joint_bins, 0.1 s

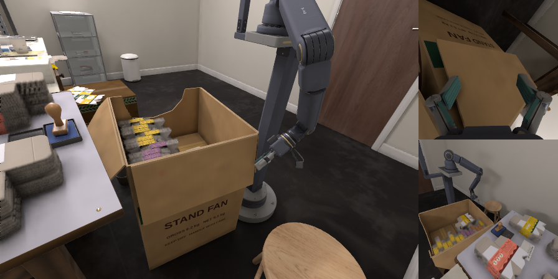R joints -55 111 21 93 63 -74 63, 282 181 567, 68 -24 -70, 71 48 52, 96. Camera 790 509 1059, -52 -64 -56, -80 59 7

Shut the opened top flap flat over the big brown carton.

126 135 130 125 126 125 126 254
